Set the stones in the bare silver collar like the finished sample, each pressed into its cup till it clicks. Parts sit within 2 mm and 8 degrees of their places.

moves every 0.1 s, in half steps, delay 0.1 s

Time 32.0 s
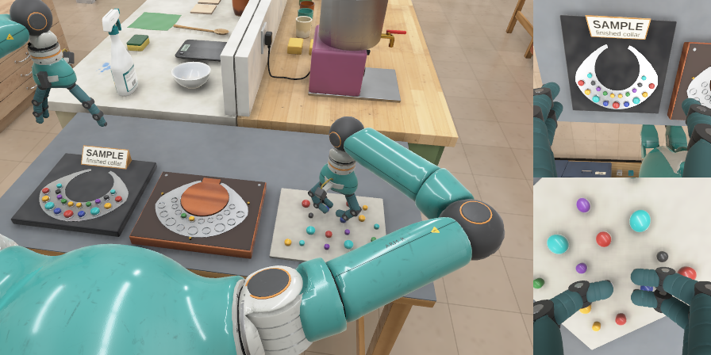C543 R547683415499600500423500564016t500483630i512516631m488516630e582621349 L387633445500600500599500486126t500575645i512426647m488426647e338597393

R519510501499504498500
hold
hold
hold
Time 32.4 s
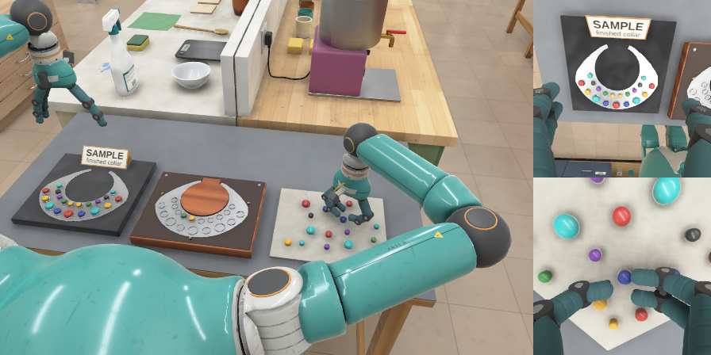C543 R551685415500600500425500566016t500483630i512516631m488516630e582621348 L387633445500600500599500486126t500575645i512426647m488426647e338597393

R498512501
R496524501
R498524501
R500518500
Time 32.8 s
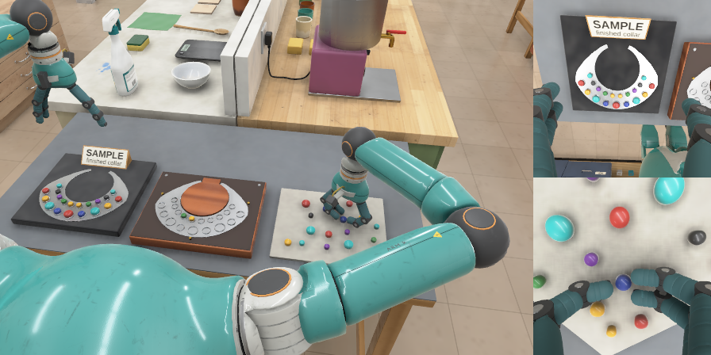C543 R550689416500600500425500566016t500483630i512516631m488516630e582622349 L387633445500600500599500486126t500575645i512426647m488426647e338597393

R500510500
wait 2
Rt500504500i500496500m500496500
Ri500495500
Rt500504500m500496500
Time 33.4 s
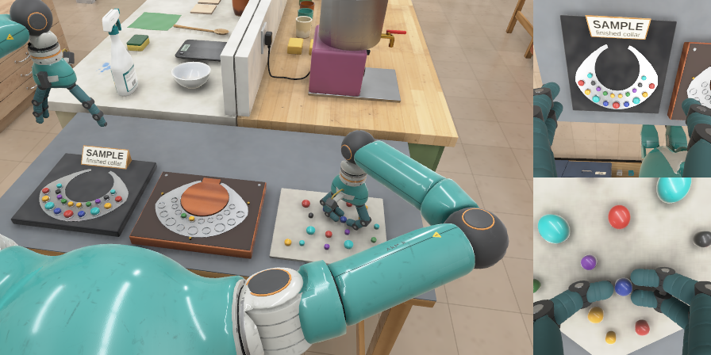C543 R550690416500600500425500566013t500484629i512515630m488515630e582623349 L387633445500600500599500486126t500575645i512426647m488426647e338597393

Rt500503500i500495500m500495500
Rt500499500i500500501m500500501
Rt500499500i500500499m500500499
R502500499i500500499m500501499
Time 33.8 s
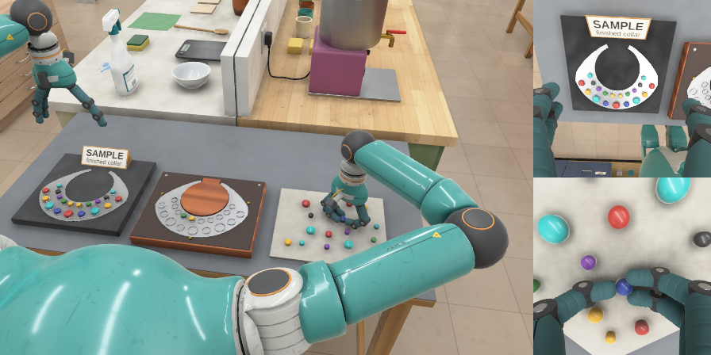C543 R550690416500600500425500566009t500485629i512512631m488512631e582623349 L387633445500600500599500486126t500575645i512426647m488426647e338597393

R502488499
R498474499t500501499i500499500m500499500
R483466499t500502499
R465464496
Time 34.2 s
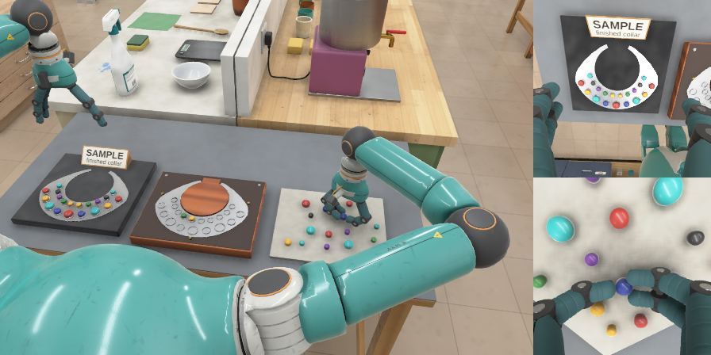C543 R549685415500600500425500566009t500485629i512512630m488512630e582621349 L387633445500600500599500486126t500575645i512426647m488426647e338597393

R435450492
R409440489t500501500
R390460487e476490553
R379488486
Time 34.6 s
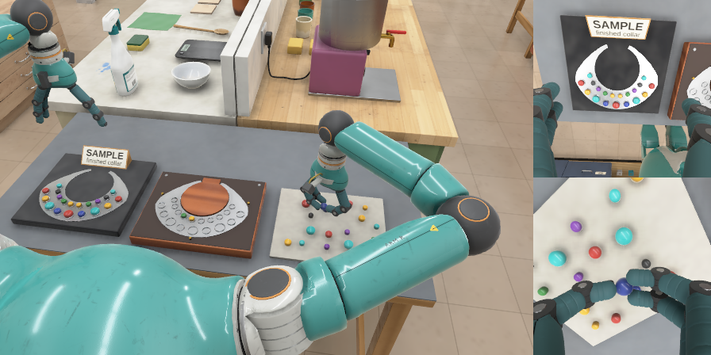C543 R530675413500600500425500566009t500486629i512512630m488512630e579620356 L387633445500600500599500486126t500575645i512426647m488426647e339597393

R375500487
R373500486
R375500485
R375500485e427502586
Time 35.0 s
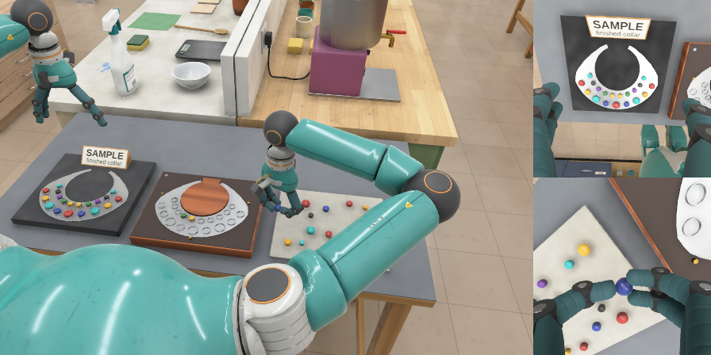C543 R502675410500600500425500566009t500486629i512512630m488512630e568622375 L387633445500600500599500486126t500575645i512426647m488426647e339597393

R375500485
R377500486
R375500487
R377502486
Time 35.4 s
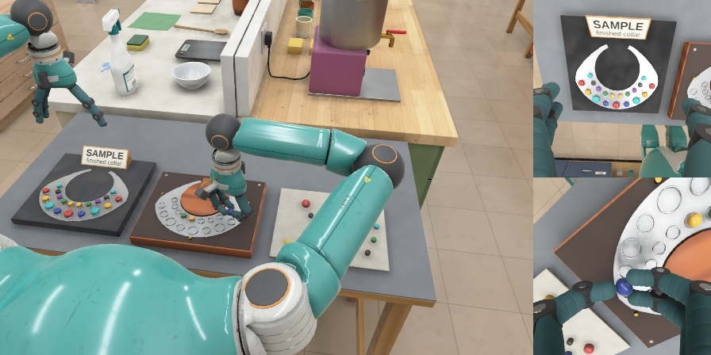C543 R475675407500600500425500566009t500486629i512512630m488512630e548622392 L387633445500600500599500486126t500575645i512426647m488426647e339597393

R387510485e400500550
R405518489e415502536
R433518493
R461514495
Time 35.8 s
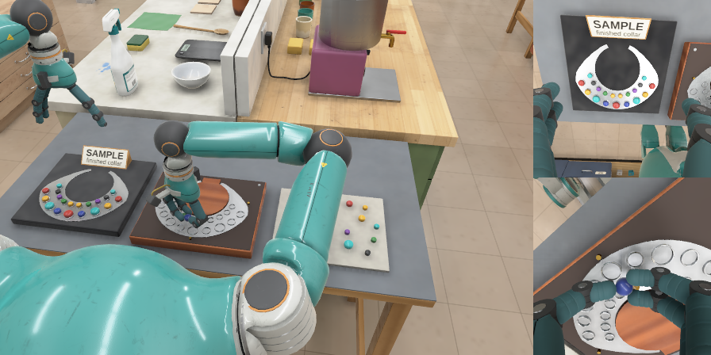C543 R454678404500600500425500566009t500486629i512512630m488512630e528623401 L387633445500600500599500486126t500575645i512426647m488426647e339597393

R483512499
R496510499
R500506500
hold
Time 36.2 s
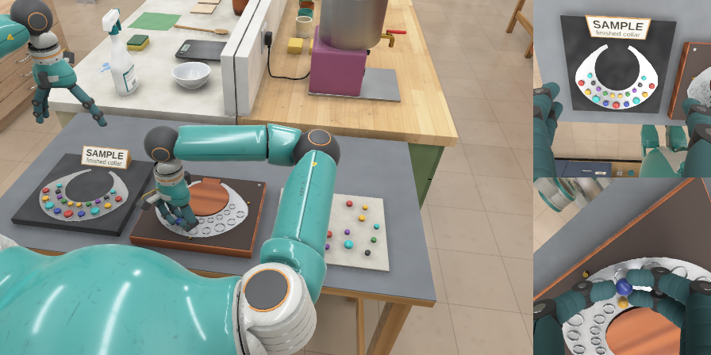C543 R451680404500600500425500566009t500486629i512512630m488512630e526624402 L387633445500600500599500486126t500575645i512426647m488426647e339597393

hold
R500508500
R499516498
R499514498
R500510500
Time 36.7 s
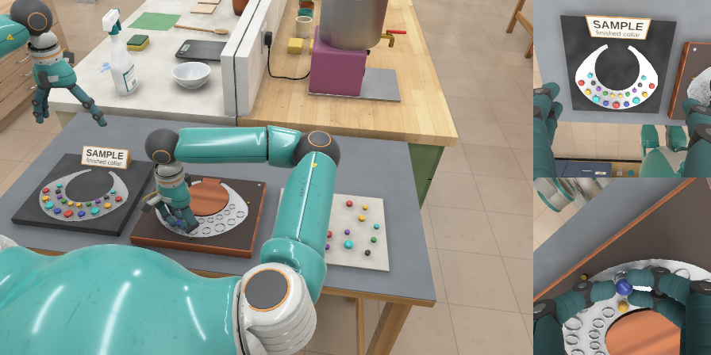C543 R451682404499600500425500566009t500486629i512512630m488512630e526626402 L387633445500600500599500486126t500575645i512426647m488426647e339597393

hold
hold
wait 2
Rt500501500i500499500m500499500
Rt500498500i500502500m500502500
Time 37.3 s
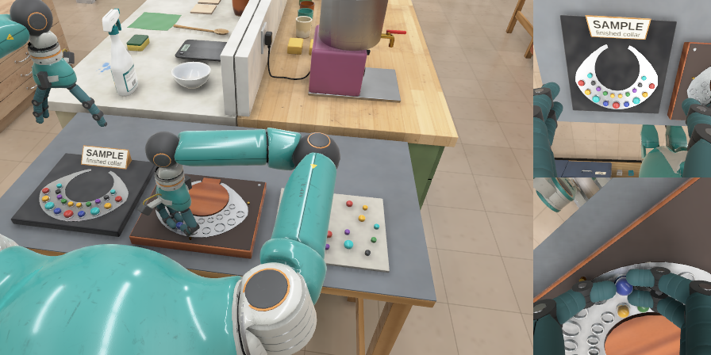C543 R451683404499600500425500566009t500486629i512512630m488512630e526626402 L387633445500600500599500486126t500575645i512426647m488426647e339597393

Rt500497500i500503500m500503500
Rt500497500i500503500
Ri500503500m500502500
hold
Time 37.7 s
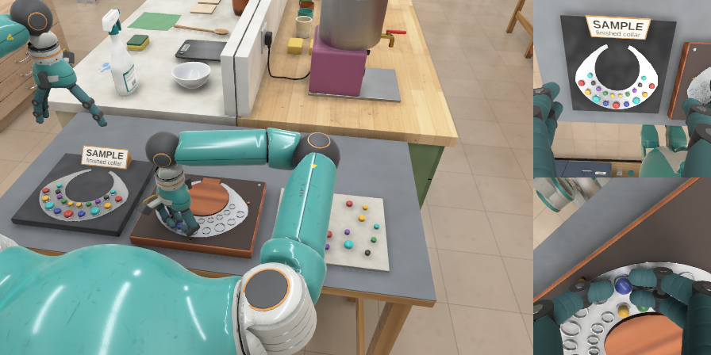C543 R451683404499600500425500566015t500483629i512516631m488515630e526626402 L387633445500600500599500486126t500575645i512426647m488426647e339597393

Rm500501500
R500494500
R500484500
R493480506
R480488518
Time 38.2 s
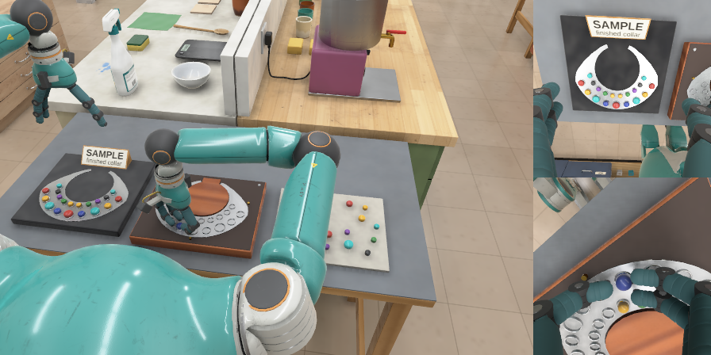C543 R451680405500600500425500566016t500483629i512516631m488516630e526624402 L387633445500600500599500486126t500575645i512426647m488426647e339597393

R478500519
R489508512
R497516503
R502524499
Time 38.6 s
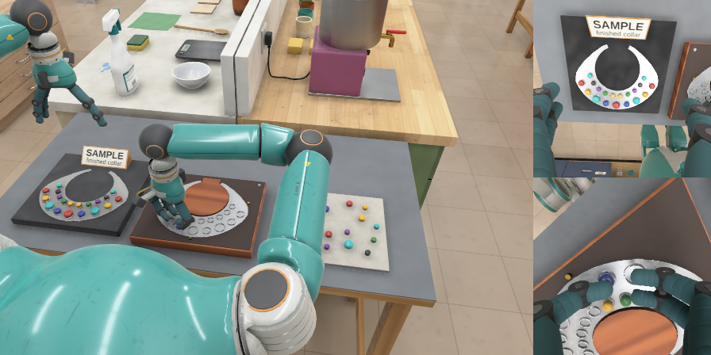C543 R448681407500600500425500566016t500483628i512516631m488516630e523625403 L387633445500600500599500486126t500575645i512426647m488426647e339597393

R502526499
Rt500498504
hold
Rt500497506
Rt500497507
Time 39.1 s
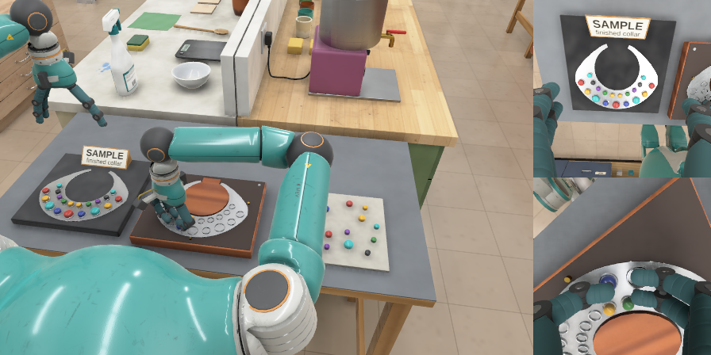C543 R448682407500600500425500566014t500484625i512516631m488516630e523626403 L387633445500600500599500486126t500575645i512426647m488426647e339597393

R499506502t500493508i500503500m500503500
R499488502t500492508
R507474502t500491507
R525468499t500493504
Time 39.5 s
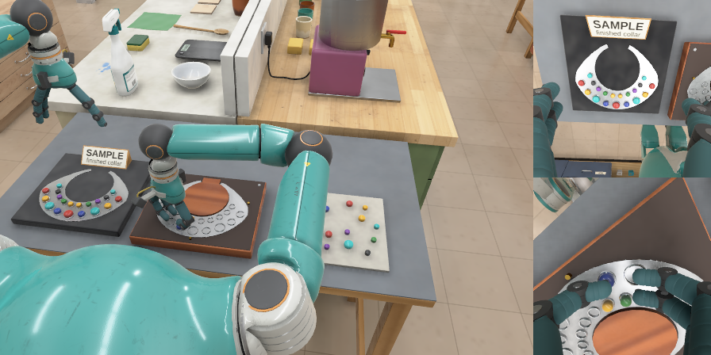C543 R449679407500600500425500566023t500478633i512519631m488518630e523624403 L387634445500600500599500486126t500575645i512426647m488426647e338597393

R549472498500502500500t500500498
R575484499t500503496e572488477
R596492501500504500500t500504496e592492465
R613496500e604494450
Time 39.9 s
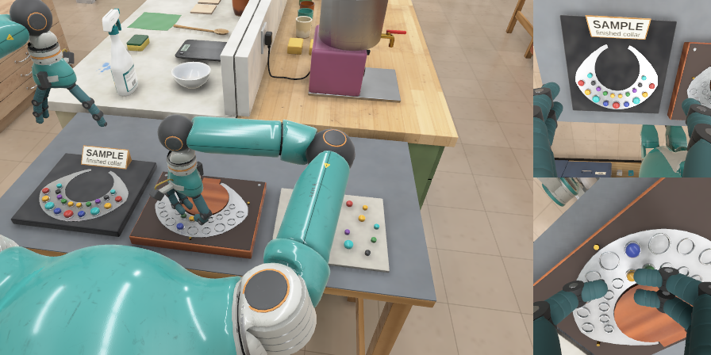C543 R464675407500600500426500568023t500478630i512519631m488519631e538622397 L387633445500600500599500486126t500575645i512426647m488426647e339598393

R619498500500504500500
R621502500
R621500500499504498500
R621500500499504498500
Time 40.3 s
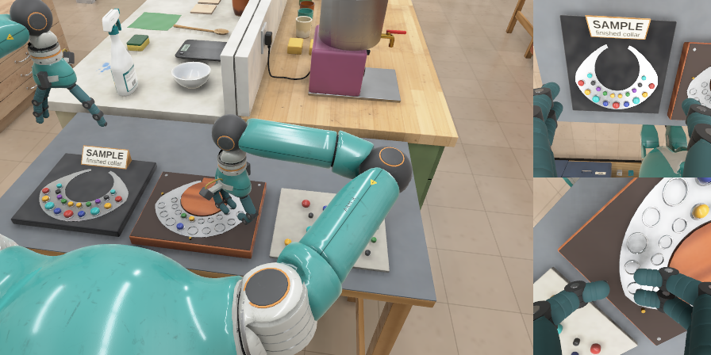C543 R491675407499600500428499570022t500479630i512519631m488519631e561622382 L387633445500600500599500486126t500575645i512426647m488426647e338597393

R621508500500504500500
R621522500500504500500
R611532501e552494414
R598540500499504498500
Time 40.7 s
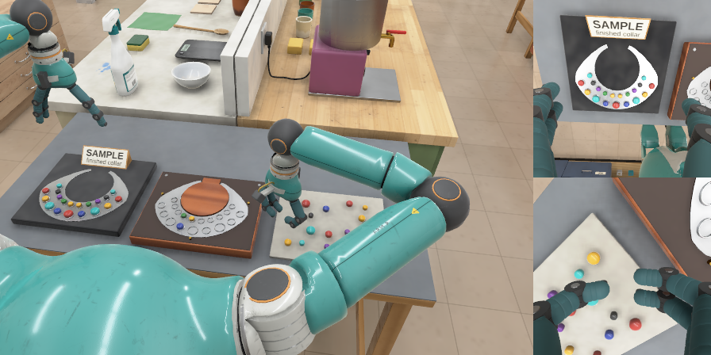C543 R517679407499600500430499571022t500479630i512519631m488519631e576621362 L387633445500600500599500486126t500575645i512426647m488426647e338597393

R579538500
R552526501
R525514501
R509504502
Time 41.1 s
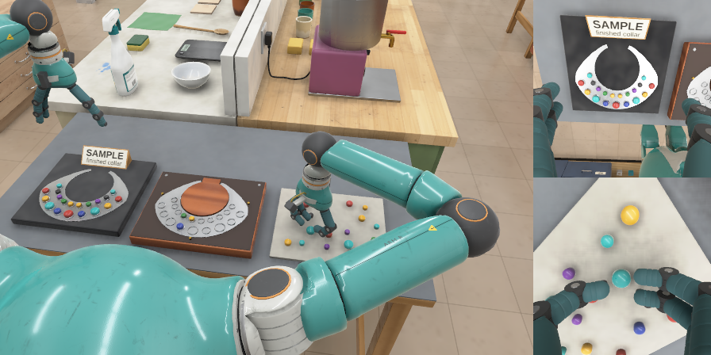C543 R530685407500600500431500572022t500479630i512519631m488519631e581621353 L387633445500600500599500486126t500575645i512426647m488426647e338597393

hold
R500500500
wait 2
R498512499
R498524499
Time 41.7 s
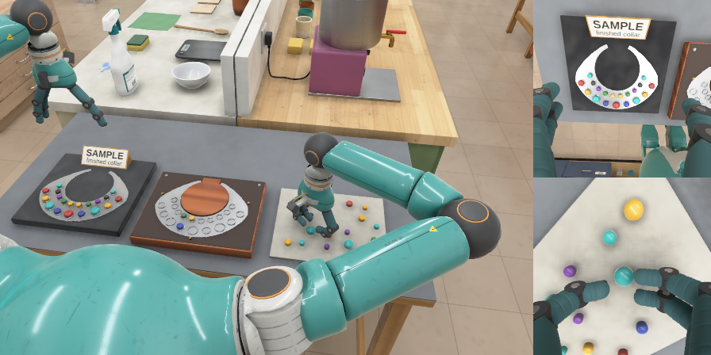C543 R530686407500600500431500573022t500479630i512519631m488519631e581622353 L387633445500600500599500486126t500575645i512426647m488426647e339597393

R498524501
R498518501
R500510500
hold
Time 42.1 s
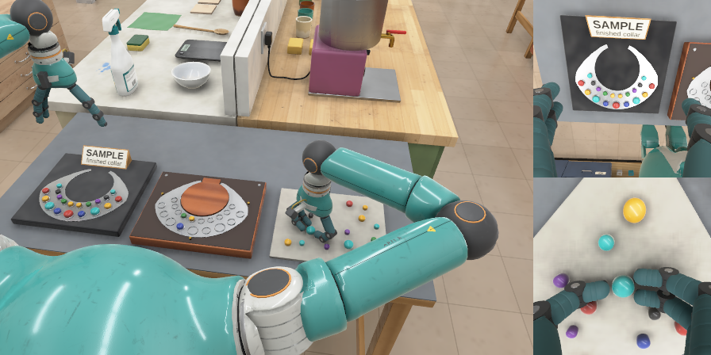C543 R529690407500600500431500572022t500479629i512519630m488519630e581623353 L387633445500600500599500486126t500575645i512426647m488426647e339597393

hold
Rt500504500i500495500m500495500
hold
Rt500504500
Rt500503500i500495500m500495500
Rt500498500i500495500m500501500
